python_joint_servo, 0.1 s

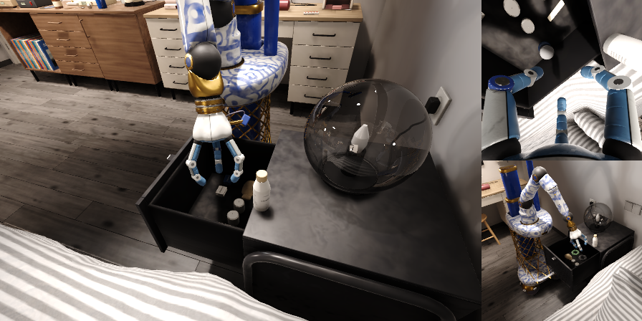R joints -8 37 12 118 -47 5 39, 529 168 268, 34 17 -92, 85 36 38, 67, tips 0 -41 146, 37 21 147, -36 21 146. Torso joints 438. Camera 889 367 668, -70 -27 -66, -32 95 -5
arm.servo_j([-0.145, 0.650, 0.206, 2.056, -0.813, 0.086, 0.682])
arm.gripper.move(0.067)
arm.move_thumb(0.000, -0.041, 0.146)
arm.move_index(0.037, 0.021, 0.147)
arm.move_middle(-0.036, 0.021, 0.146)
torso.move(0.438)

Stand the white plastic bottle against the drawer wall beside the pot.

arm.servo_j([-0.015, 0.577, 0.406, 2.052, -0.790, 0.191, 0.577])
arm.gripper.move(0.068)
arm.move_thumb(0.000, -0.042, 0.146)
arm.move_index(0.036, 0.021, 0.147)
arm.move_middle(-0.037, 0.022, 0.147)
